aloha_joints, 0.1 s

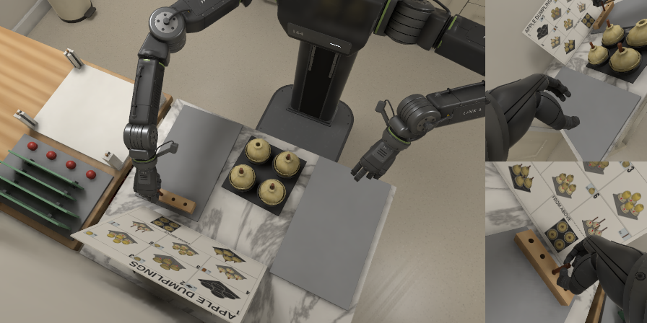R joints 91 33 -109 53 104 -39 -3, 708 -246 67, 0 0 -100, 94 35 0, 1, tips 14 28 91, 15 47 92, 5 37 62, -9 34 55, -18 33 50. L joints 119 81 -116 134 73 -59 39, 433 253 162, 0 0 -100, -94 34 0, 39, tips 12 -13 105, 20 -65 106, 5 -65 106, -8 -34 56, -18 -33 50. Torso joints 658. Base. Camera 839 145 1017, -31 -20 -93, -44 90 -5
[2.071, 1.412, -2.016, 2.339, 1.269, -1.022, 0.680, 0.49, 0.012, -0.013, 0.105, 0.020, -0.065, 0.106, 0.005, -0.065, 0.106, -0.008, -0.034, 0.056, -0.018, -0.033, 0.050, 1.584, 0.581, -1.899, 0.932, 1.808, -0.679, -0.052, 0.02, 0.014, 0.028, 0.091, 0.015, 0.047, 0.092, 0.005, 0.037, 0.062, -0.009, 0.034, 0.055, -0.018, 0.033, 0.050, 0.658, 0.000, 0.000, 0.000]

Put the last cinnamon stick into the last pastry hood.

[2.070, 1.413, -2.017, 2.340, 1.267, -1.021, 0.681, 0.49, 0.013, -0.013, 0.105, 0.020, -0.065, 0.106, 0.005, -0.065, 0.105, -0.008, -0.034, 0.056, -0.017, -0.033, 0.050, 1.613, 0.589, -1.900, 0.952, 1.803, -0.701, -0.037, 0.00, 0.015, 0.032, 0.088, 0.016, 0.044, 0.089, 0.005, 0.037, 0.060, -0.009, 0.034, 0.052, -0.018, 0.033, 0.048, 0.658, 0.000, 0.000, 0.000]
